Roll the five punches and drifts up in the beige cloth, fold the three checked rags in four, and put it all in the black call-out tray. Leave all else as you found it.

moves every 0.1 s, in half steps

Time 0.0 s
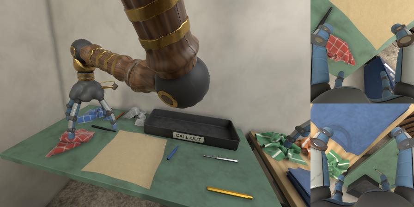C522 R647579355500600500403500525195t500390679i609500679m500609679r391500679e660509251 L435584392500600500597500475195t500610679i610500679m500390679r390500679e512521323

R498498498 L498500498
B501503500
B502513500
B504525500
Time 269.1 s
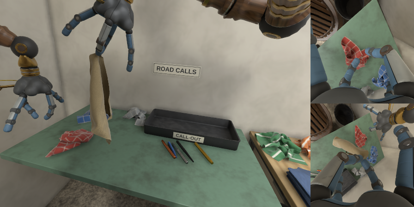C522 R450513389451587512495484599000t500490675i615500677m500509675r384500677e583482363 L376585400500600500400500508029t500525679i646500657m500476679r354500657e302456356

hold
hold
hold
R500498498502496500500
R496498500506490498500
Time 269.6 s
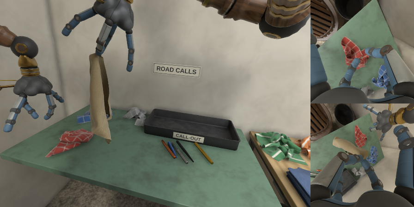C522 R450513389451587512494483598000t500490675i615500677m500509675r384500677e583482363 L376585400500600500400500508029t500525679i646500657m500476679r354500657e302456356

R492498502508484496500
R490500503510480497500
R490500503512476497500
R490500501512476495500
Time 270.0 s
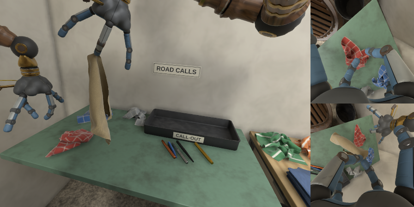C522 R448513390452587511479476595000t500490675i615500677m500509675r384500677e580481365 L376585401500600500400500508029t500525679i646500657m500476679r354500657e302456356

R490500501512476495500
R490500503512476497500
R490500503512476497500e487492509
R492502502512478497500e487484509
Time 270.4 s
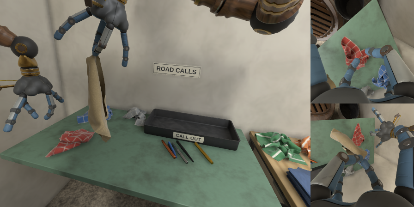C522 R445513392453588510461469586000t500490675i615500677m500508674r384500677e577479367 L376585400500600500400500508029t500525679i646500657m500476679r354500657e302456356

R492502502512478497500e492490508
R492500502512476497500
R492500502512476495500
R494502500512478495500
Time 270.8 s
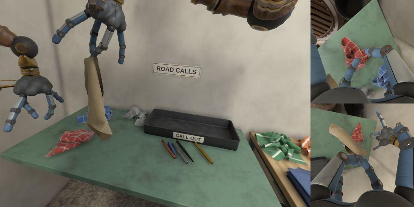C522 R443514393454588510447463576000t500490675i615500677m500508674r384500677e575477369 L376585400500600500400500508029t500525679i646500657m500476679r354500657e302456356

R494504500512478497500
R494502500512476497500
R496502500512476495500
R496504502512476495500
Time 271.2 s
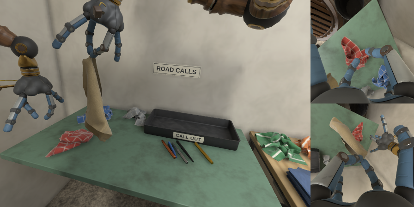C522 R442515393455589510433459562000t500490675i615500677m500508674r384500677e573476370 L376585400500600500400500508029t500525679i646500657m500476679r354500657e302456356

R494504500512476497500
R494502500512478497500
R496502500512478495500e490488507
R498504498512476495500
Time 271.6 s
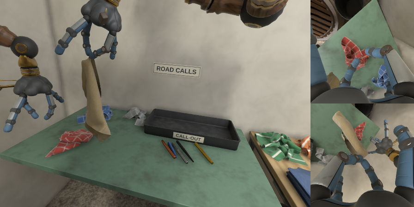C522 R440516394457590510420457542000t500490675i615500677m500508674r384500677e571474371 L376585400500600500400500508029t500525679i646500657m500476679r354500657e302456356

R498504498512476497500
R498504498510476497500
R498504498510478497500
R500504498512478495500
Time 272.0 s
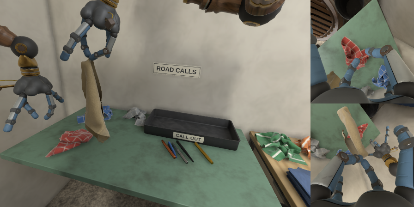C522 R439517394458590510413456523000t500490675i615500677m500508674r384500677e570474372 L376585400500600500400500508029t500525679i646500657m500476679r354500657e302456356

R500504498512476495500e496488504
R498504498512476497500
R500506496512478497500
R502512496510480495500
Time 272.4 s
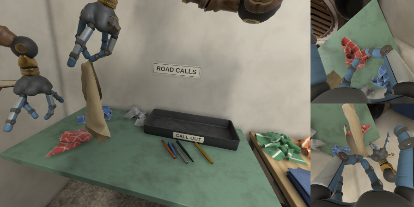C522 R439519395459590511409458503000t500490675i615500677m500508674r384500677e570472372 L376585400500600500400500508029t500525679i646500657m500476679r354500657e302456356

R508524494506484494500
R515538491502490496500
R519544487502496496500
R521542485502496496500e515514491
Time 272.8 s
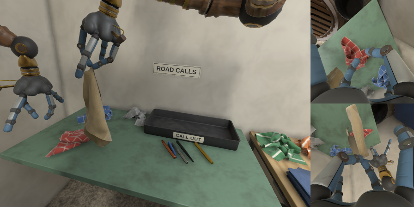C522 R441527393461592510408462493000t500490675i615500677m500508674r384500677e571476371 L376585401500600500400500508029t500525679i646500657m500476679r354500657e302456356

R521540485502496496500
R523540487500496496500
R523542485500496498500
R523542485500496498500
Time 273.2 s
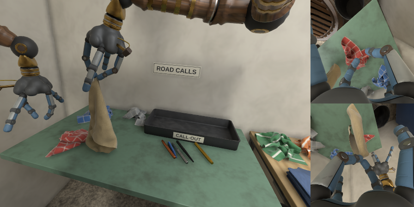C522 R445535391463592510407464490000t500490675i615500677m500508674r384500677e575479368 L376585400500600500400500508029t500525679i646500657m500476679r354500657e302456356

R525538483500498496500
R525538483500500494500
R527536483500500494500e513508491
R529536484498500494500e517506489
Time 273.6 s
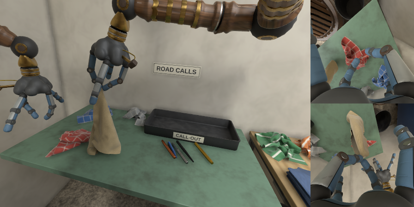C522 R451545388466594509406467489000t500490675i615500677m500508674r384500677e578483365 L376585400500600500400500508029t500525679i646500657m500476679r354500657e302456356

R531534484498500494500
R533534482498500496500
R533532482498500496500
R533532482498500496500
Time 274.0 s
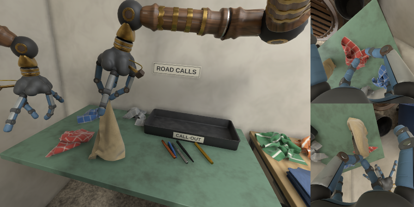C522 R458553385469595508405470490000t500490675i615500677m500508674r384500677e583486362 L376585400500600500400500508029t500525679i646500657m500476679r354500657e302456356

R533532482500500496500
R533532482500500496500
R535532482498500496500
R535530482498500496500e519502483
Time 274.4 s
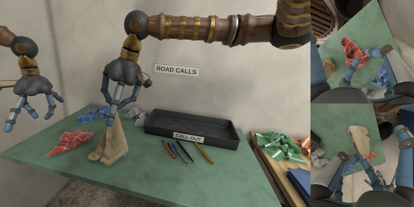C522 R465560381472596507404473490000t500490675i615500677m500508674r384500677e588489357 L376585400501600500400501508029t500525679i646500657m500476679r354500657e302456356

R535530482498500494500
R533530482
R533530482500500496500
R535530482500500496500
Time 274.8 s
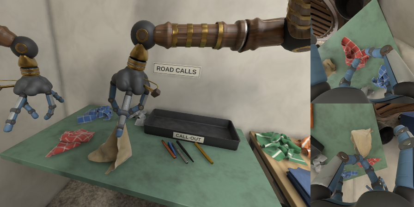C522 R473568378475597507404476490000t500490675i615500677m500508674r384500677e592490352 L376585400501600500400501508029t500525679i646500657m500476679r354500657e302456356

R537528482498500496500
R537528482498500496500
R537528482498500494500
R535528482
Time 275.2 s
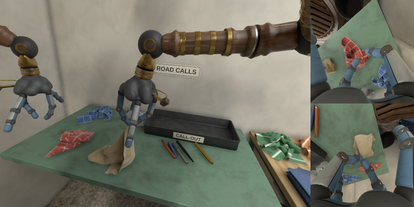C522 R481574374478597506403479490000t500490675i615500677m500508674r384500677e597491347 L376585400500600500400500508029t500525679i646500657m500476679r354500657e302456356

R537528482498500494500
R537528480498500494500
R537528480498500494500e515496485
R537526482498500494500e515492487
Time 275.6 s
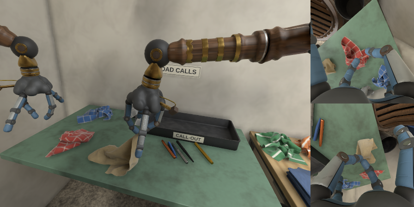C522 R488580371481598505402482490000t500490675i615500677m500508674r384500677e601492342 L376585400500600500400501508029t500525679i646500657m500476679r354500657e302456356

R539526482498500494500
R539526482498500494500
R537524482498500492500
R539524482498500492500
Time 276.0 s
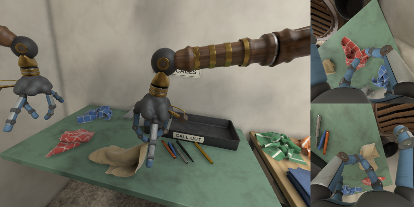C522 R497587367487599503401487490000t500490675i615500677m500508674r384500677e604491338 L376585400500600500400500508029t500525679i646500657m500476679r354500657e302456356

R539526482498500494500
R539526482498500494500
R539524482498500492500
R539522482498500492500
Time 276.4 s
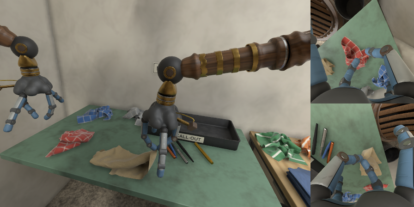C522 R506593364492600502401492490000t500490675i615500677m500508674r384500677e607491334 L376585400500600500400500508029t500525679i646500657m500476679r354500657e302456356

R539522480498500494500
R541522482498500494500
R541520482498500492500
R539518482498500492500
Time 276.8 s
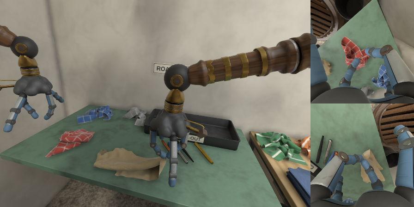C522 R515598360497600501401497490000t500490675i615500677m500508674r384500677e610490330 L376585400500600500400500508029t500525679i646500657m500476679r354500657e302456356

R533514486
R525510491500500496500
R512504493
hold
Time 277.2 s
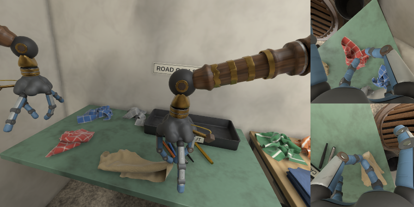C522 R520600358500600500400500490000t500490675i615500677m500508674r384500677e612490328 L376585400500600500400500508029t500525679i646500657m500476679r354500657e302456356

hold
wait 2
R502500498
R502500500
R500500500
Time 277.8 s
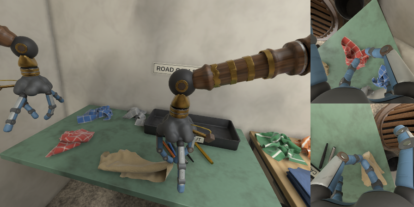C522 R520600358500600500400500490000t500490675i615500677m500508674r384500677e611490328 L376585400500600500400500508029t500525679i646500657m500476679r354500657e302456356

hold
hold
hold
L512498497t500497500m500502500
L528500496500498502500t500496498i499500502m500506497r502500502
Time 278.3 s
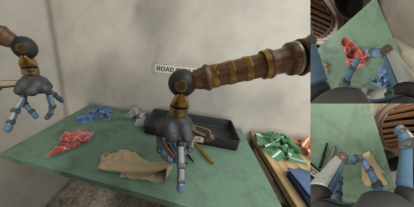C522 R520600358500600500400500490000t500490675i615500677m500508674r384500677e611490328 L377585400501600500400501508029t500524679i646500657m500476679r354500657e302457356

L546504495500494502500t500498500i501500500m500503500r500501500
R502500498 L556506493500492500500t500498499i500500501m500503499r501500500
L562506493500490500500t500496498i498500502m500506497r503500503
L563506492500490500500t500500501i499500500m500499500r499500499
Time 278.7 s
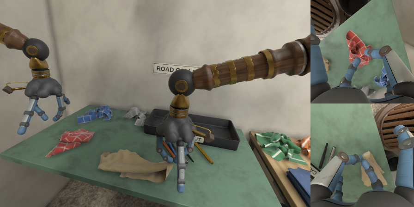C522 R520600358500600500400500490000t500490675i615500677m500508674r384500677e611490328 L388587400500600500400500502020t500521678i646500658m500481678r355500658e306463364

L565508492502492500500t500498499i499500501m500504498r501500501
L563508492502492500500t500496498i497500503m500507497r504500503
L563508492500490500500t500501500i503500497m500498501r498500498e539536546
L562508494500490500500t500498499i501500498m500501499r496500497
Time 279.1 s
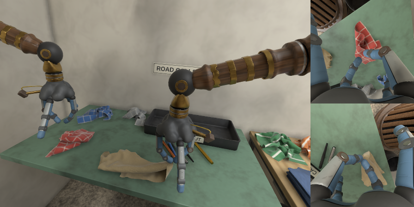C522 R520600358500600500400500490000t500490675i615500677m500508674r384500677e611490328 L400589398500600500400500495013t500518676i642500661m500485675r361500664e313471373

L562510494500492500500t500503503i504500497m500495504r493500493
L562510494500490500500t500500501i502500499m500500501r495500495
L563512492500490500500t500497499i496500503m500505498r501500501
L563512492500490500500t500500501i501500500m500499501r498500498
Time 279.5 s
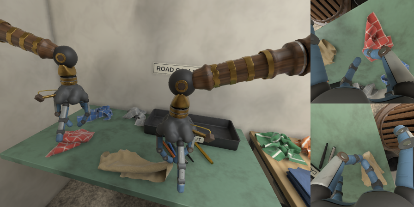C522 R520600358500600500400500490000t500490675i615500677m500508674r384500677e611490328 L416592397499600500401499487016t500519678i645500658m500483677r355500658e322480381

L560512493502490500500t500501501
L560514493502490500500i503500497
L562516494500490500500i504500496e554536535
L560514493500490500500r497500497
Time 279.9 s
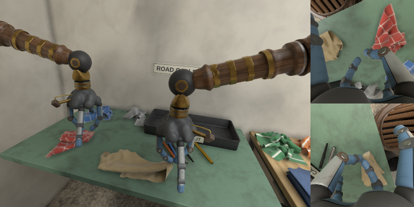C522 R520600358500600500400500490000t500490675i615500677m500508674r384500677e611490328 L429595396499600500402499479019t500520679i642500661m500481679r359500662e333489388

L560516493502492498500r497500497
L560518493500492498500r497500497
L558518493500492500500r497500497
L558520493502494500500r497500498
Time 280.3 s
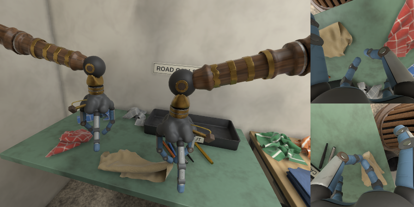C522 R520600358500600500400500490000t500490675i615500677m500508674r384500677e611490328 L443599395499600500404499472019t500520679i642500661m500481679r361500664e344498393

L556522493502494500500
L556522493500492498500r495500496e555530517
L556524493500492498500r494500495
L554526493500492500500
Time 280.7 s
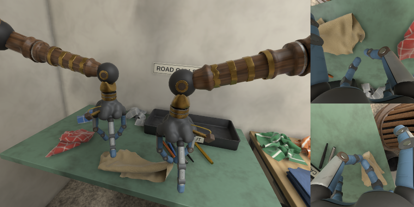C522 R520600358500600500400500490000t500490675i615500677m500508674r384500677e611490328 L456604394499600500406499467019t500520679i642500661m500481679r357500660e356505397

L554528495502492500500
L550528495502492498500
L538524496500494498500r498500498
L526518495500496498500
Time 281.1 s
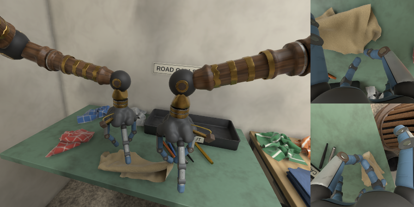C522 R520600358500600500400500490000t500490675i615500677m500508674r384500677e611490328 L466610394499600500407499462019t500520679i642500661m500481679r356500659e367512398

L512508497
hold
Lr497500497
hold
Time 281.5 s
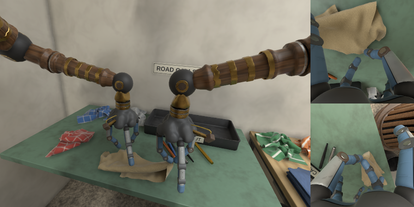C522 R520600358500600500400500490000t500490675i615500677m500508674r384500677e611490328 L468612393500600500408500461019t500520679i642500661m500481679r356500660e368514398

hold
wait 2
L496500500
hold
hold
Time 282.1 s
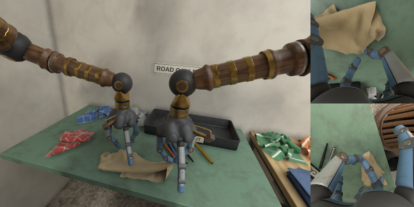C522 R520600358500600500400500490000t500490675i615500677m500508674r384500677e611490328 L468612394500600500408500461019t500520679i642500661m500481679r356500660e368514398

hold
L500502498500502500500
L500508500500504500500
L500516500500508500500
